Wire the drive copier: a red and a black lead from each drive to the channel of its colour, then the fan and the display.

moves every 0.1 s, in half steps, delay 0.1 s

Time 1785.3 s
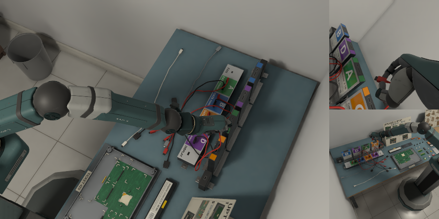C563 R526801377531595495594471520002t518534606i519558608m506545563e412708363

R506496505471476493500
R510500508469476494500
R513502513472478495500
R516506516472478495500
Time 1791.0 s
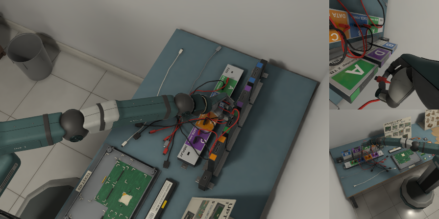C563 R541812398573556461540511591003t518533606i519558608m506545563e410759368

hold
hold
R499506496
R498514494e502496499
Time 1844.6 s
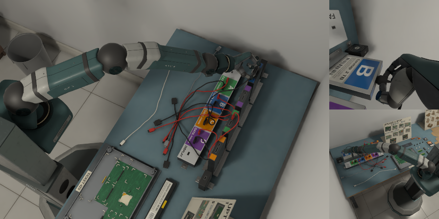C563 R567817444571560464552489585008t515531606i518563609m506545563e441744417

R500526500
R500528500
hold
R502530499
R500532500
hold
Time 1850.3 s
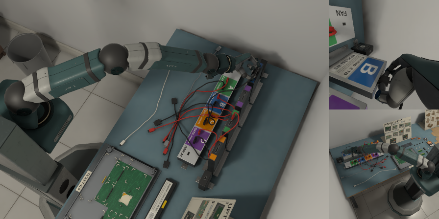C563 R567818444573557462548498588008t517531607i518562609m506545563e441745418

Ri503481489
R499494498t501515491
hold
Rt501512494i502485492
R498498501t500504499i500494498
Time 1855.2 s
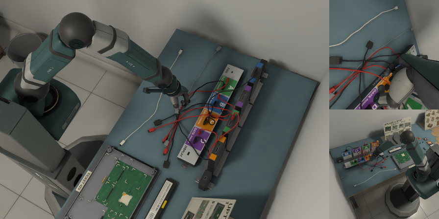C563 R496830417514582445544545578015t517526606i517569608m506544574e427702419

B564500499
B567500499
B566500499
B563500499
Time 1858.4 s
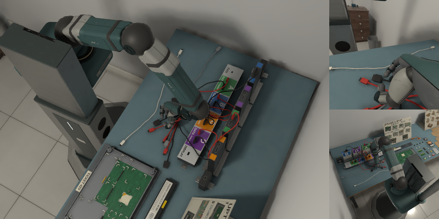C563 R469848407453584475466509594011t517528607i517566608m506543574e461732423

R473498487517498510500
R492498499505500504500
hold
hold
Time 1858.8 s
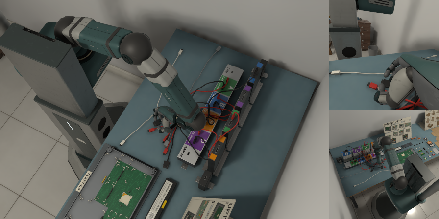C563 R466847406449584481465500594011t517528607i517566608m506543574e461734420

hold
hold
R488528497502500496500
R473554493503500493500
R471556491503502493500
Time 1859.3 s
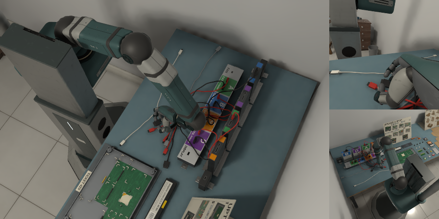C563 R464851406451585482465500594011t517528607i517566608m506543574e460737418

R478540494503502493500
R488520497
hold
R501506502t500505500i501495500
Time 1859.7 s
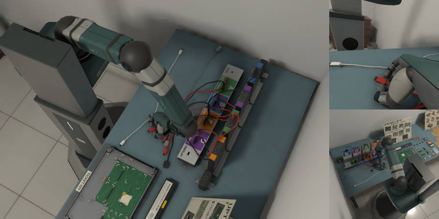C563 R460858404454587484466499594011t517528606i517566608m506543574e459739415

hold
Ri501495500
Ri501495500
Ri500495500
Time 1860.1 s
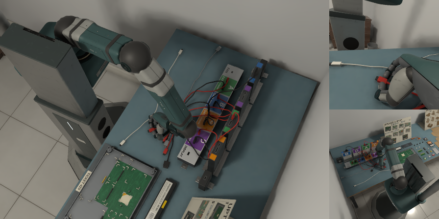C563 R460858404454587484465499594004t518533606i518561608m506543574e459739415

Rt500498500i500499500
Rt500501498i500497497m500500499
Rt500506496i501493495m500500497
Rt501510495i502490494
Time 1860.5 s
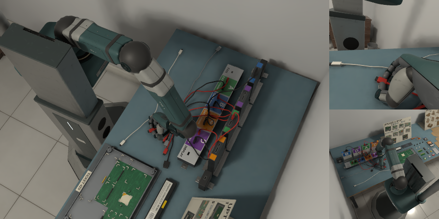C563 R460858404454587484465499594003t518532606i518559607m506544574e459739415

Rm500500497
Rt501510496i502489495m500500497
hold
Rt501510495m501500497
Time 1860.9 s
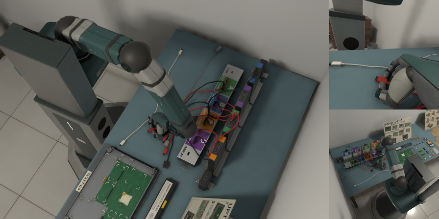C563 R460858404454587484465499594002t518534606i519558608m506544571e459739415

Ri502489494m501500497
hold
Rm500500497
hold
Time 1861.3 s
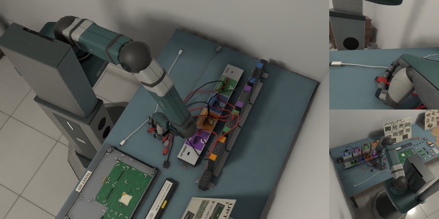C563 R460858404454587484465499594002t518534606i518558608m506544567e459739415

hold
Rm500500497
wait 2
Rm500501498
hold
R502502503
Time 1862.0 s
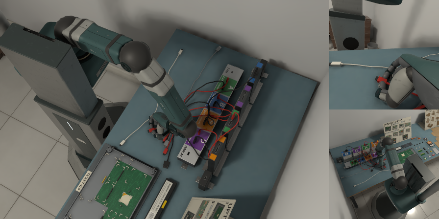C563 R460858404454587484465499594003t518533606i518558608m506545563e459739415

R504486502
R504466502
R504440502498500501500t500509496i502490495
R506422501t499505497i501493496
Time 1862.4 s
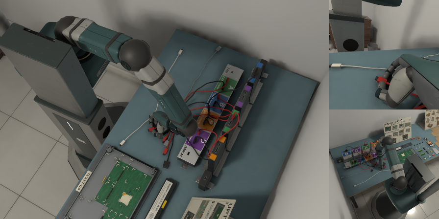C563 R461853404454587483465500594003t518534606i518558608m506545563e458734417

R508406501497500500500t499504498i501495497
R513400501494502499500t500505497i501493496
R522406499486510501500t500506497
R532422497476516500500t501507496i502491495
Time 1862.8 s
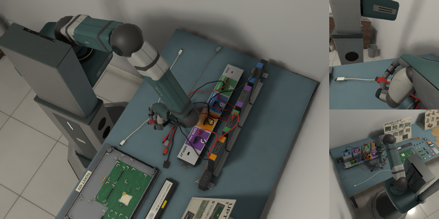C563 R463833404454587480467504594003t518534606i518558608m506545563e453719423

R539440496470520500500t501509495i502490494
R542454497470522497500t501510495i502489494
R542460497469524495500t500506497i501492496
R542464499471524494500t500504498i501494497
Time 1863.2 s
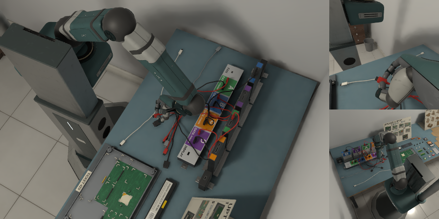C563 R471821403451582469481525595003t518534606i518558608m506545563e450712428

R540464501473524493500
R541462502474526492500
R541460502474526492500
R542460504476528490500
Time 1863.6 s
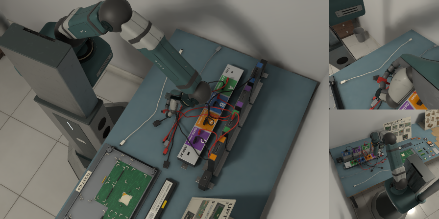C563 R480813403449577462501544590003t518534606i518558608m506545563e448707433

R541460505477528489500
R540458508479528488500
R540458511479528485500
R541456512479530485500
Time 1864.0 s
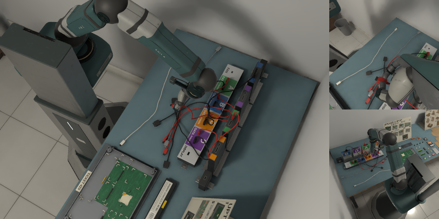C563 R489804405447575460522558578003t518534606i518558608m506545563e445703438

R542460514482530486500
R543466518484530485500
R545474522485530483500
R549482526485530483500
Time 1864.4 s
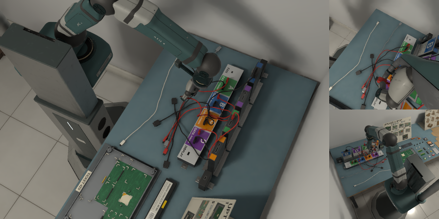C563 R498796409446575462545564563003t518534606i518558608m506545563e443699442

R555494532487530482500
R561504537489532481500
R563514543490532480500
R565522549493530480500t500505497i502492495
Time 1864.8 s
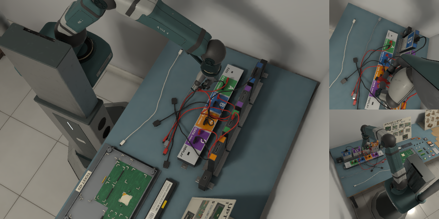C563 R511795416448579468566561544003t518534606i518558608m506545563e445700446

R567528555496530478500t500507497i502491495
R569532561498532477500t500508496i502490494
R568532567501530477500t501509496i502489494
R566532568502530476500t501510495i502488493
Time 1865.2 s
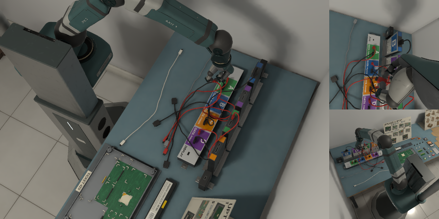C563 R525801428454586477583551525003t518534606i519558608m506545563e450703450

R566530571505530476500
R564528575508530477500
R559526578510528476500
R558524579511528475500
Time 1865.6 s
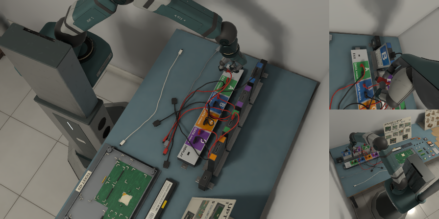C563 R540807444465593490593536507003t518534606i518558608m506545563e455706456

R554522582514528478500
R554518584516526478500
R552518586518526477500
R548514586521526478500
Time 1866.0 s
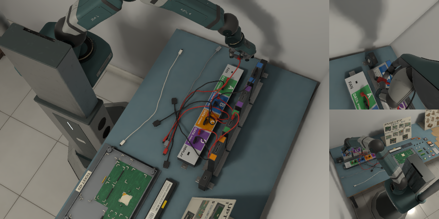C563 R552812462480598505597520490003t518534606i518558608m506545563e459710462

R542512588522524479500
R538510583520520480500
R523506552513512488500
R507502520506506495500
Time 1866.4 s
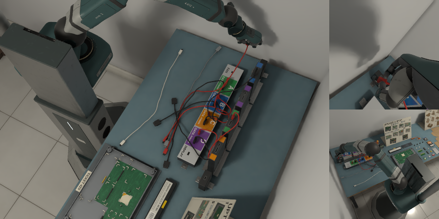C563 R561815479496598521597509477003t518534606i518558608m506545563e461713468

Rt500508496i502490494
R498500501t499505498i501493496
Rt499504498i501494496
hold
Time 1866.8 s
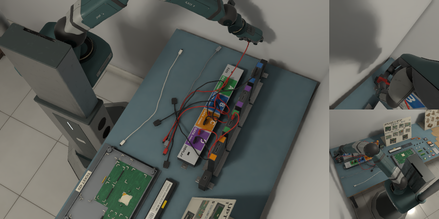C563 R562815480497597523597508475003t518533606i518558608m506545563e461713468

Rt500504498
B498500500
B491500500
B480500500
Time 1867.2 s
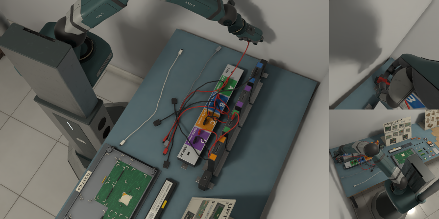C563 R562815480497597523597508475003t517533606i518558608m506545563e460713467

B469500500
B460500500
B452500500
B445500499
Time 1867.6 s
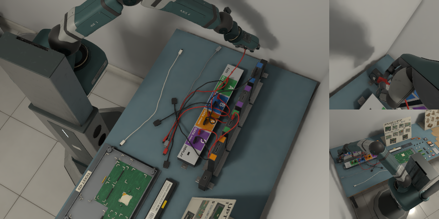C563 R555815467497597523597508475003t517533606i518558608m506545563e453713452

B439500499
B435500499
B432500500
B431500500
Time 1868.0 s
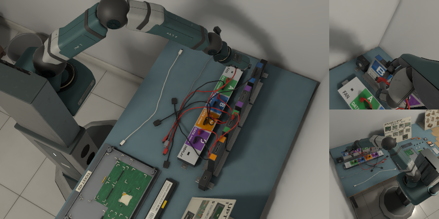C563 R544815443497597523596508475003t517533606i518558608m506545563e441713428

B432500500
B434500499
B438500499
B443500500
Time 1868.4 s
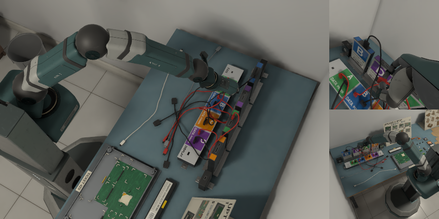C563 R531814417498597523596508475003t517533606i518558608m506545563e429713402

B450500500
B458500500
B467500500
B478500500
